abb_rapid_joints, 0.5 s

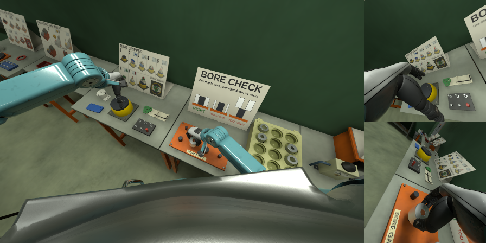R joints 1 16 -31 96 15 -52 -1, 371 -102 957, 0 0 -100, 84 54 0, 42, tips 16 17 124, 21 74 125, 4 74 125. L joints 70 47 -78 107 43 -72 64, 509 205 1208, 0 0 -100, -100 0 0, 96, tips 15 12 123, 21 -106 124, 4 -106 125. Torso joints 579. Base. Camera 83 -8 1622, 53 -6 -85, -11 -99 0
T_ROB_R: MoveAbsJ [1.3,16.2,-31.3,96.4,15.0,-51.8,-1.3], vmax, fine, tool0;
T_ROB_R: g_MoveTo 41.8;
T_ROB_R: Set_thumb [16.1,17.5,124.3];
T_ROB_R: Set_index [21.3,74.1,125.2];
T_ROB_R: Set_middle [4.0,74.4,125.4];
T_ROB_L: MoveAbsJ [70.1,47.4,-78.5,107.5,43.2,-72.2,63.7], vmax, fine, tool0;
T_ROB_L: g_MoveTo 96.0;
T_ROB_L: Set_thumb [15.2,12.0,123.1];
T_ROB_L: Set_index [21.2,-105.7,124.2];
T_ROB_L: Set_middle [4.1,-106.2,125.3];
Set_torso [579.2];
Set_base [0.0,0.0,0.0];

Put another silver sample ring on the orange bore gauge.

T_ROB_R: MoveAbsJ [1.1,14.7,-32.1,89.9,12.8,-45.0,-2.1], vmax, fine, tool0;
T_ROB_R: g_MoveTo 27.3;
T_ROB_R: Set_thumb [19.9,57.3,110.3];
T_ROB_R: Set_index [20.2,48.4,117.2];
T_ROB_R: Set_middle [4.7,59.7,120.9];
T_ROB_L: MoveAbsJ [70.1,47.5,-78.5,107.6,43.2,-72.2,63.8], vmax, fine, tool0;
Set_base [-0.1,-0.2,0.0];
